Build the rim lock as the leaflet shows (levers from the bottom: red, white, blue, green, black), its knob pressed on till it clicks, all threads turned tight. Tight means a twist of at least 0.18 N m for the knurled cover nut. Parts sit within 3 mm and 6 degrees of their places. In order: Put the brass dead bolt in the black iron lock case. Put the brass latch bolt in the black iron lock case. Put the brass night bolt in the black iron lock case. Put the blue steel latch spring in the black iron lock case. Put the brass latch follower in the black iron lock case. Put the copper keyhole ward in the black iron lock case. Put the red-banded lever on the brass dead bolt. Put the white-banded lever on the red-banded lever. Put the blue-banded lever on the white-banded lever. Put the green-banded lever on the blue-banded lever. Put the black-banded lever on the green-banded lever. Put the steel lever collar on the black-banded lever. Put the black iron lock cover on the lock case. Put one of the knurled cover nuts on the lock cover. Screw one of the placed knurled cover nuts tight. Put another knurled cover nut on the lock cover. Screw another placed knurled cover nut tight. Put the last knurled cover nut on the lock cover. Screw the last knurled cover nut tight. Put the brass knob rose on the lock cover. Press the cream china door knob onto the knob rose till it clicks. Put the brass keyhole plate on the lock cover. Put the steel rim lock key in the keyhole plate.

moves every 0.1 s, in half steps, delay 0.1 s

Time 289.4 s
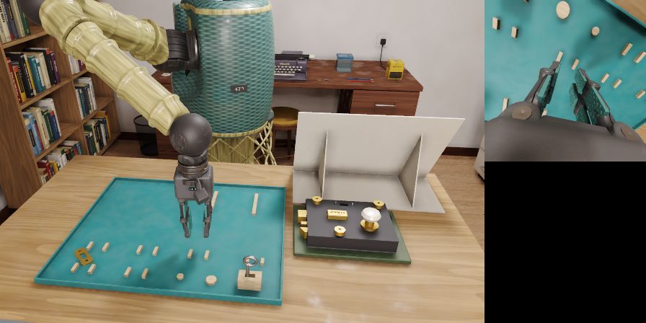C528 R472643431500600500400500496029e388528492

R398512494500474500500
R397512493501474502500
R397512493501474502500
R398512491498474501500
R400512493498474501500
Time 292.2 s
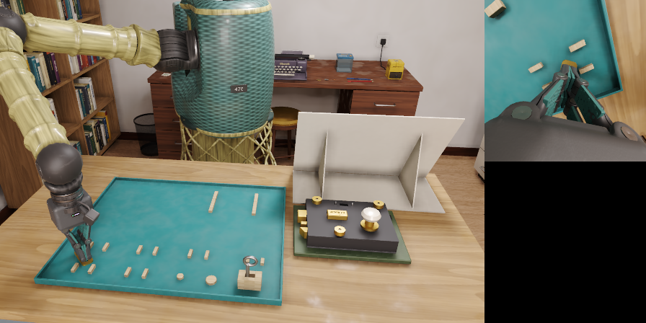C528 R407657426500600500423500436000e344548515

R500504503501500502500
R489504508
R479504516
R482504513
hold
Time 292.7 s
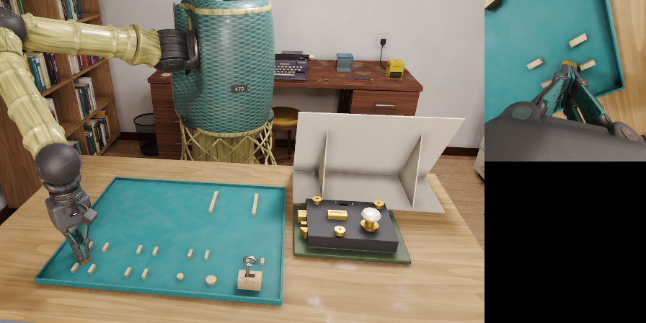C528 R404657428500600500423500437000e342548517

hold
R502500499500500500500
hold
hold
hold
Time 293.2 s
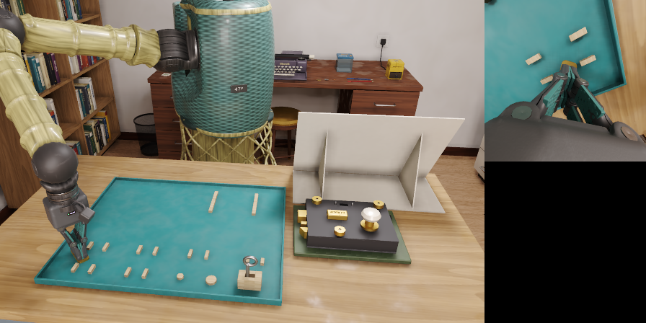C528 R404657428501600500423500436000e341549518

hold
R501494502500510500500
R501488502500520500540
R503488500500526500540
R504492502501532502540
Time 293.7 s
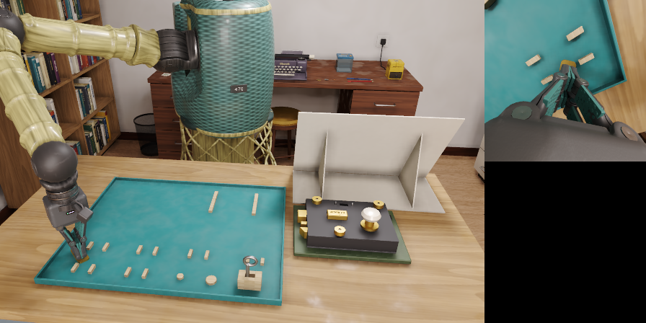C528 R404656428501600500418500442002e341548518

R502494503501534502540
R501494502500536500533
R501494502498536501500
R504494502498534501500
R504496502500534500500
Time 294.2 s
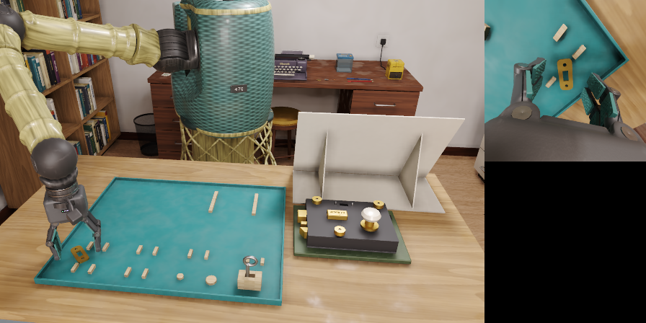C528 R404654428500600500404500472075e342546518

R504496502500534500500
R504496502500536500500
R502496503500536500500
R502496503500534500500
R504496502500534500500
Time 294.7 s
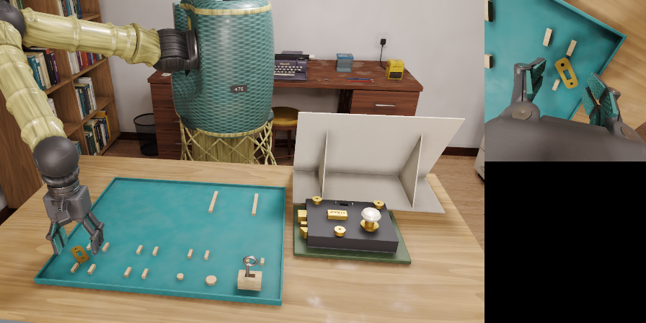C528 R404653429500600500400500506075e343544518

R504498502500534500500
R505498504500536500500
R505498504500536500500
R502496503501534502500
R502496503501534502500
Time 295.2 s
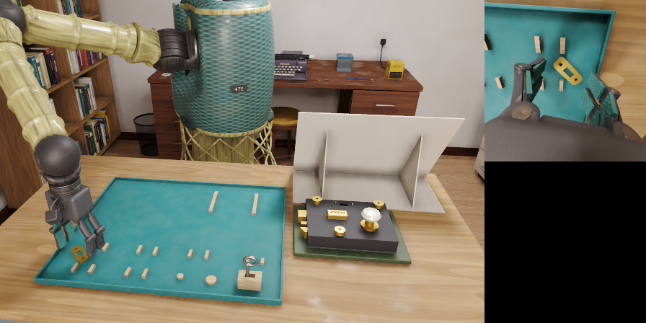C528 R405653429501600500408501539075e344542518

R505498504498534501500
R505498504498534501500
R504498502500534500500
R504498502500534500500
R504498502500532500500
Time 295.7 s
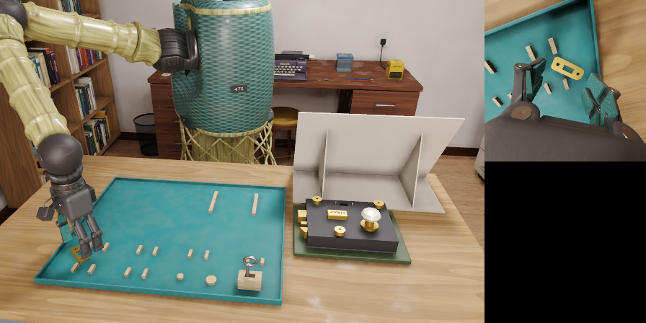C528 R406652430500600500426500567075e345540518

R504498502500520500500
hold
hold
hold
R501514504500496500500
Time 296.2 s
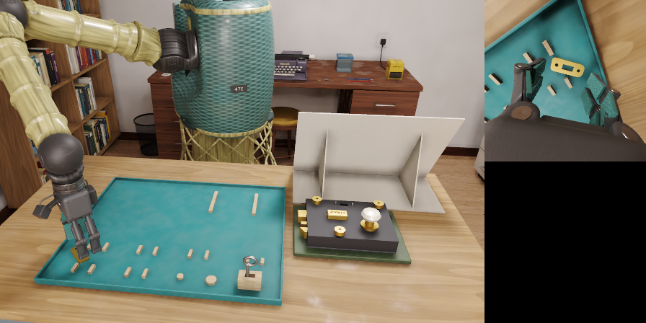C528 R407652430500600500438500578075e346539517

R501526504
R501528502500496500500
R503520500
R501510502
hold
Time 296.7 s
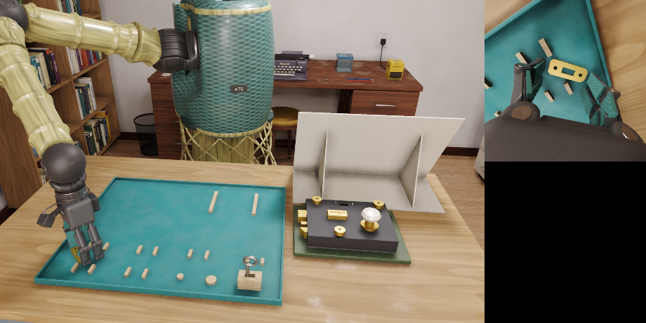C528 R407658431500600500435500576075e346540516

hold
R500500500500500500472
hold
R501502502
hold
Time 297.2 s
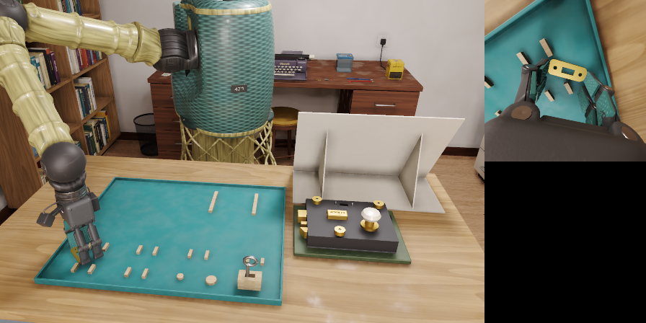C528 R407658430501600500435501576062e346541516

hold
hold
R500486503
R505466504501500502500
R533454508501496502500
R565454513500492500500
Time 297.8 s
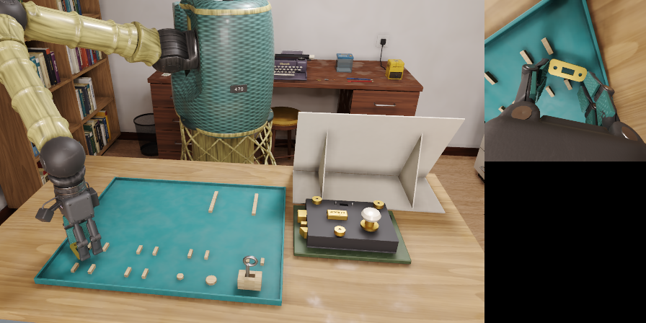C528 R408653431500600500435500576062e346539517

R589470518500490500500
R601484521500488500500
R604492522500486500500e550482463
R604492522500486500500
R605492523500486500500
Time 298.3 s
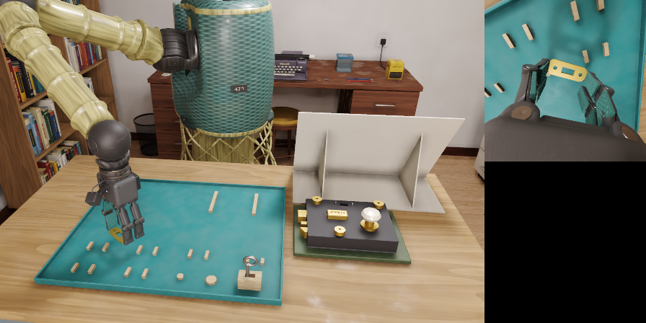C528 R433648437499600500427499568062e356532511

R605490523500486497500
R605492523500488497500
R604492522500488500500
R607492522500486500500
R604492522500486497500
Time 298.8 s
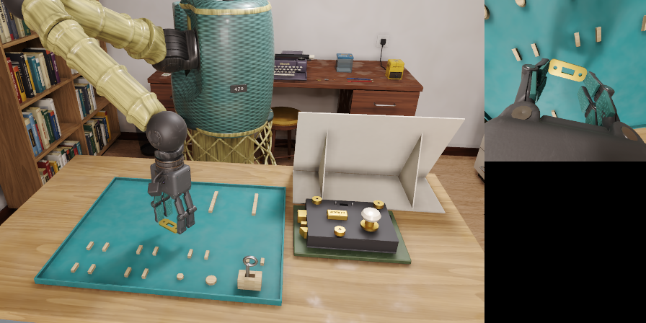C528 R462645443499600500419499558062e375526500

R602490523499488498500
R602490523499488498500
R604492522502488499500
R606492521502486499500
R604492522499486498500
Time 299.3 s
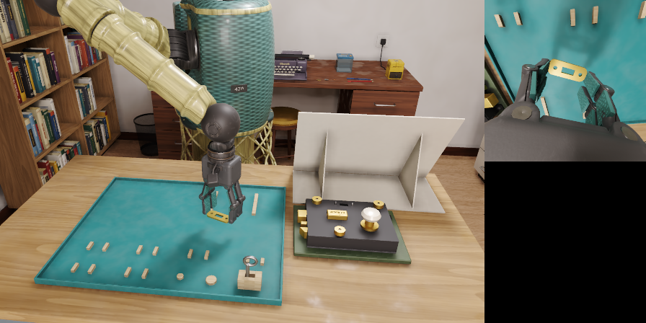C528 R491643449499600501412499548062e396522492

R604494525499488498500
R605492523500488500500
R604492522500486500500
R602494523499486498500e575510483
R602492523499488498500e575512486
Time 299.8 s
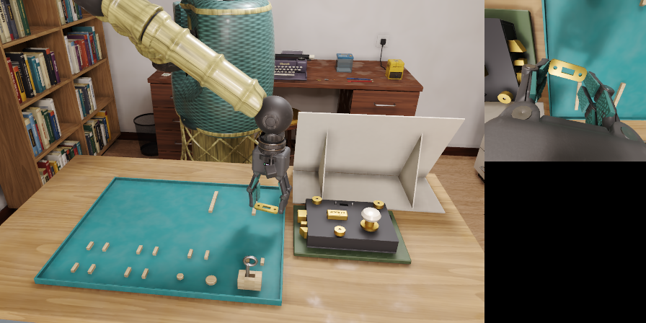C528 R521641456499600500407499536062e420521486

R604494522500488497500e583510490
R605496523502486499500e587510492
R604498522500486500500e586514495
R602498523499486498500
R600500523499488498500
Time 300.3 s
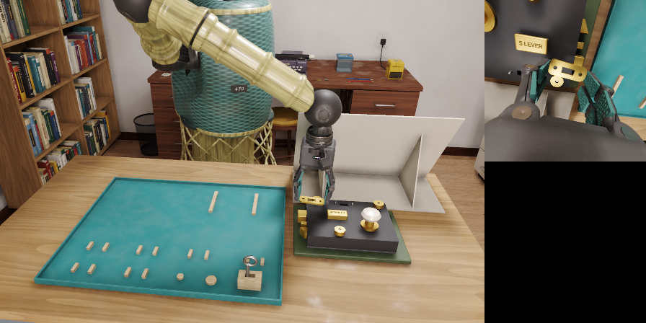C528 R549640462499600501403499524062e444524483

R592498519499488498500
R569502515499486498500
R546502511499488498500
R521500504
R506498501500498500500
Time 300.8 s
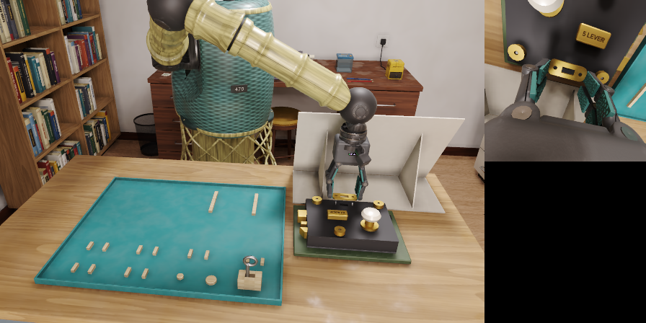C528 R569641467500600500401500513062e462529484

hold
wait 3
R498500501
hold
R498500501
hold
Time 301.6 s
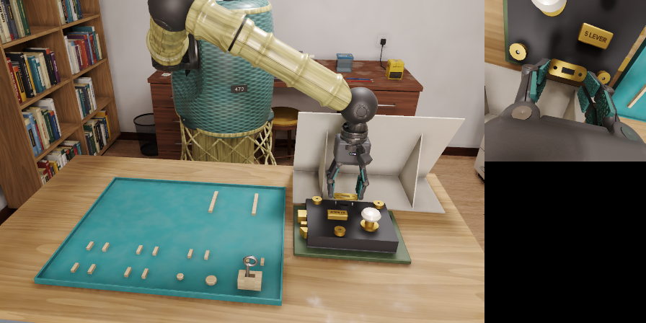C528 R569641467500600500401500512062e463529484

hold
R497508500500500497500
R497516500
R498518501
R500518500
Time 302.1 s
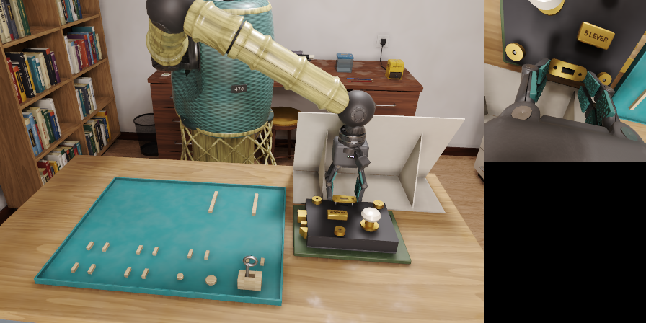C528 R568643467501600500401501512062e462530483

R500516500
R500514500
hold
hold
hold
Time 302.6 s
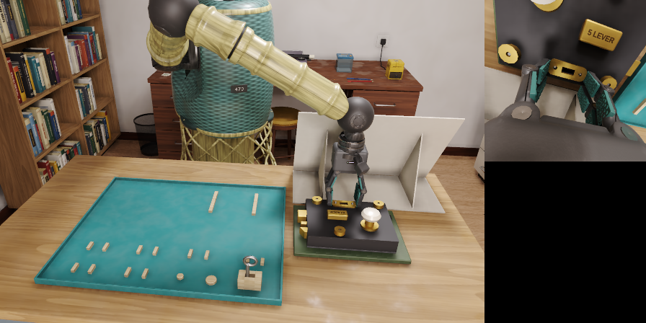C528 R568646467501600500401501512062e463532483

R498500501500500500510
R498500501500500500508
R500500500
hold
hold
hold
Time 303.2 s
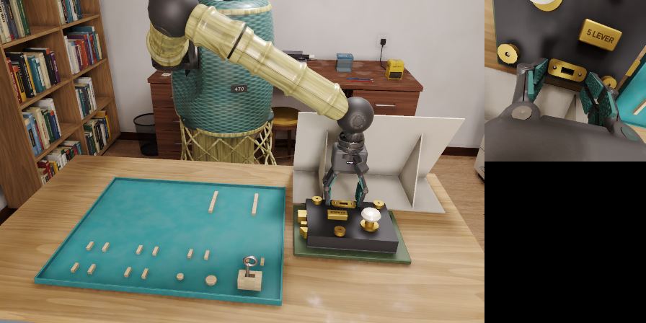C528 R568647467501600500401501512070e463532483

R496478498500498500500
R491460492500494500460
R474462475500482500460
R454476459500470500461
R446486448500466500500
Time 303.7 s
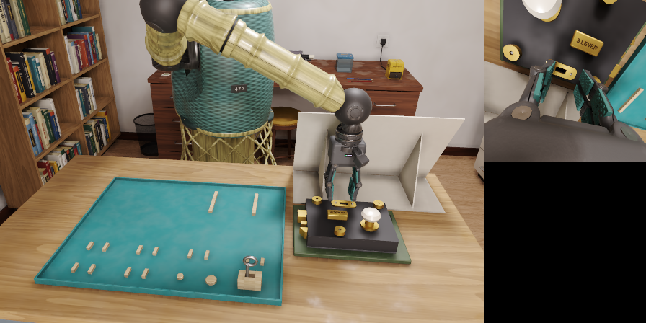C528 R564640463501600500400501502034e458530483

R442492446500464500500
R443494448501464502500
R443494448501464502500
R443496448500466500500
R443494448500466500500
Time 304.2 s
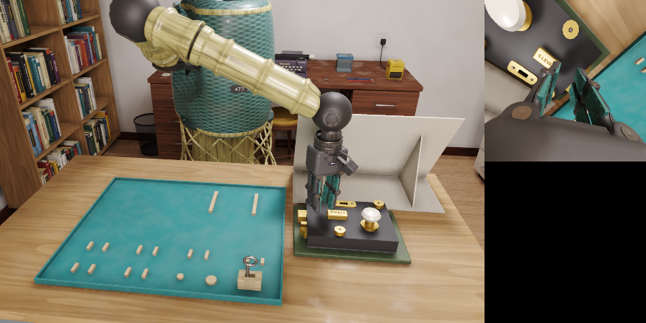C528 R548637448501600501405501468028e442534479

R443492448500464500500
R445494447498464501500
R443494445498464501500
R443494448501464502500
R442494446501464502500
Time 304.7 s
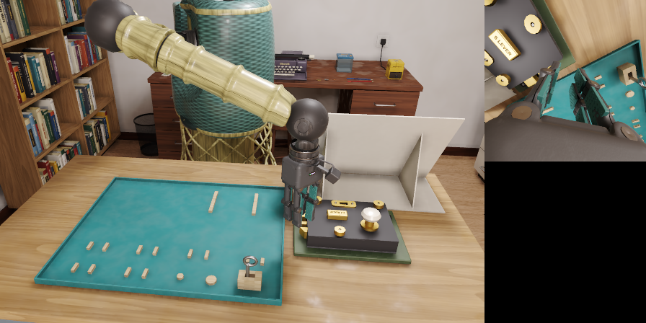C528 R532636433501600500422501437028e428539478

R442496446500464500500
R446494448500466500500
R443494448498466501500
R443496448498464501500
R443496448500464500500
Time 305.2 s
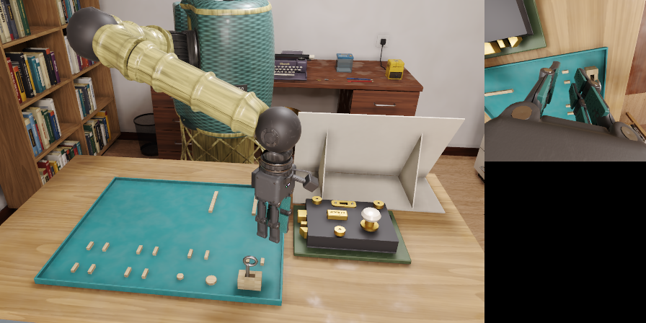C528 R516634417500600500448500415028e417544477

R445496447500464500500
R446498448498464501500
R457498460498464501500
R468498471500468500500
R485498486500480500500
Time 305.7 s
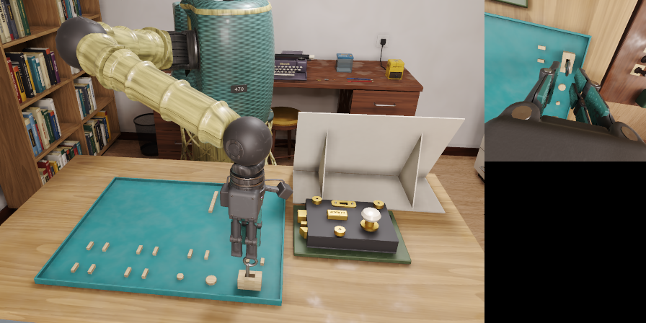C528 R502634404500600500480500402028e411549477

hold
hold
hold
hold
hold
R503500500
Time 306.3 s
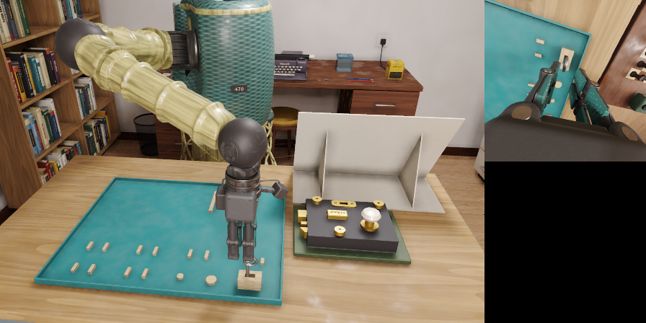C528 R501634403500600500486500401028e410550477

hold
hold
hold
R499508506500496500490
R500518510497494500500
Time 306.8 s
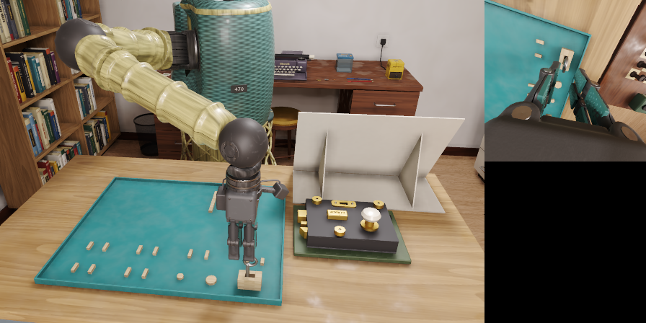C528 R501634403500600500486500401028e410550477

R500526507
R501530502
R503528500
R501522502
R500512503
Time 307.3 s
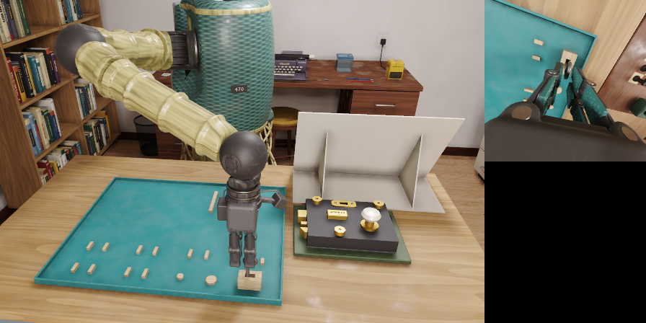C528 R501641404500600499488499401018e409553477

hold
hold
R502498499500500500482
hold
hold
hold
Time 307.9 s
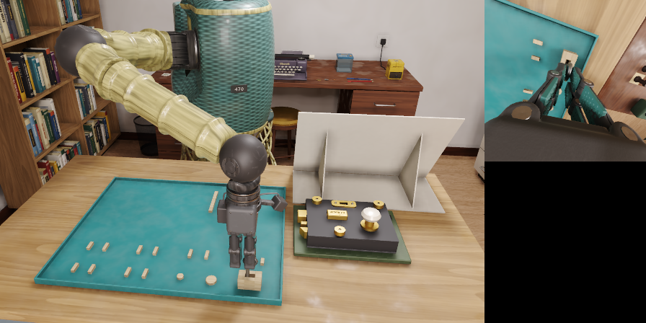C528 R501642404500600499488499401006e409553476

hold
hold
R501486502
R501472502
R501466502
R501468502
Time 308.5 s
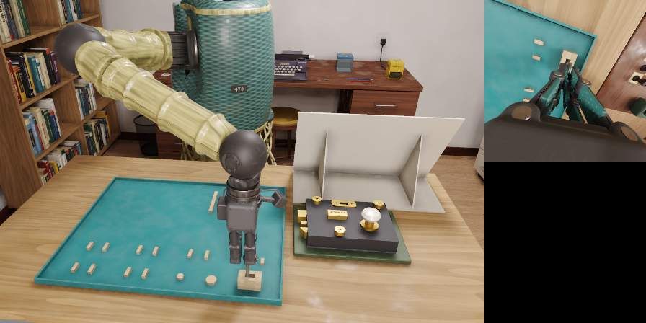C528 R501639404500600499488499401006e409552477

R501466502
R504462502500502500500
R512464509500514500500
R520472517501528502500
R527484522501534502500
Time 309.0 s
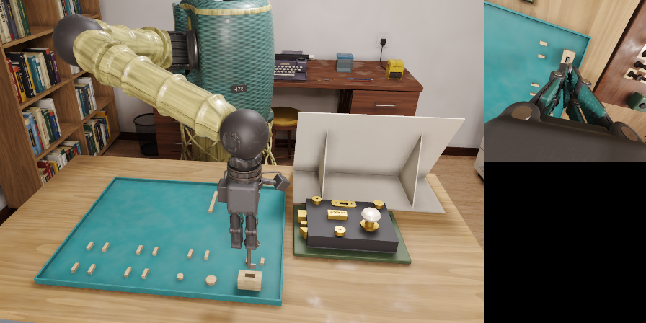C528 R502630405500600499484499401006e409547478

R530492523500536500500
R530496523500536500500
R529498526500536500500
R530498527500538500500
R531496524499538498500
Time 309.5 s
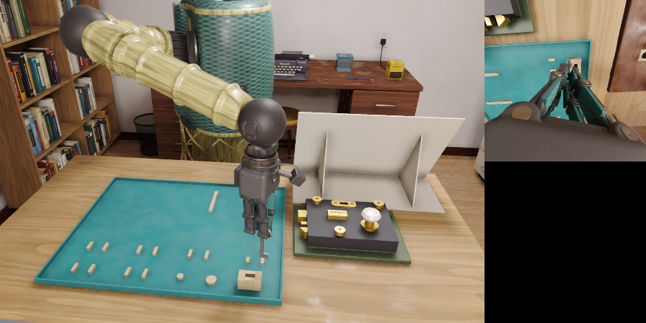C528 R510628412500600500452499413006e414543478

R530494523499536498500
R529496526500536500500
R531498524500536500500
R531496524500538500500
R529496526500538500500
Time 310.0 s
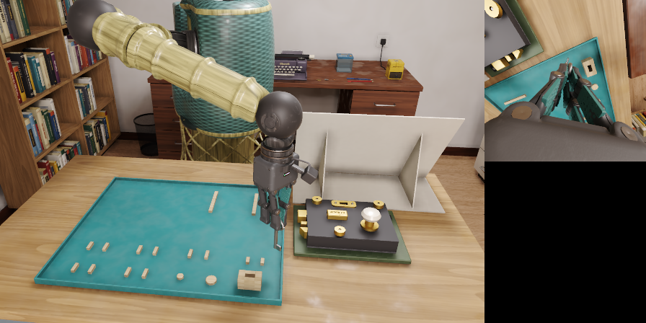C528 R518627418500600499424499435006e419538479

R529496526500536500500
R531498524500536500500
R531496524500536500500
R531496524500536500500
R529496526500536500500
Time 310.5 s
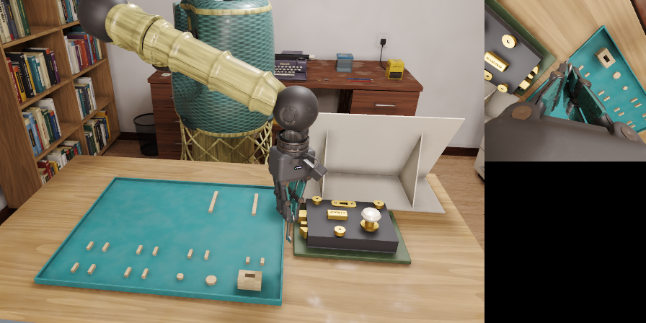C528 R526626425499600500406499466006e425534480

R529498526500538500500
R531496524500538500500
R530496523499536498500
R529496526499536498500
R529496526500536500500
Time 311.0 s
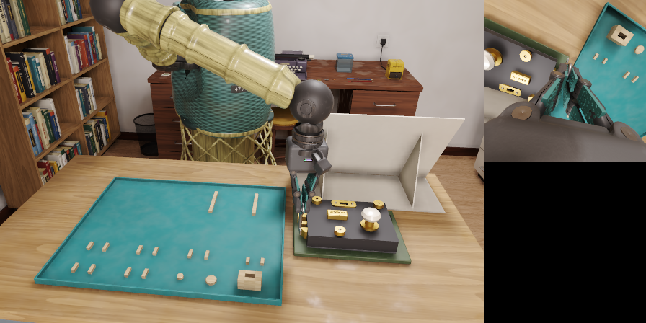C528 R535625432500600500400500502006e432529481

R530496523500536500500
R531498524500536500500
R529498526500536500500
R529496526500536500500
R531498524500538500500
